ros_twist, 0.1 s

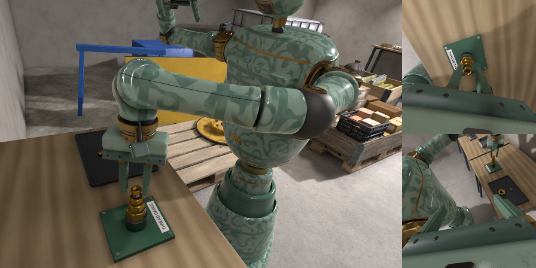R 301 -240 389, 13 77 -62, 98 -20 -4, 110. L 628 204 120, 6 5 -100, 85 -53 3, 30. Camera 763 568 476, -53 -69 -50, -83 54 13

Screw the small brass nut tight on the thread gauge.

right_twist: {linear: {x: 0.000, y: 0.000, z: 0.000}, angular: {x: 0.00, y: 0.00, z: 0.00}}
right_gripper: {position: 0.110}
left_twist: {linear: {x: 0.002, y: 0.002, z: -0.006}, angular: {x: -0.15, y: 0.13, z: 1.75}}
left_gripper: {position: 0.030}
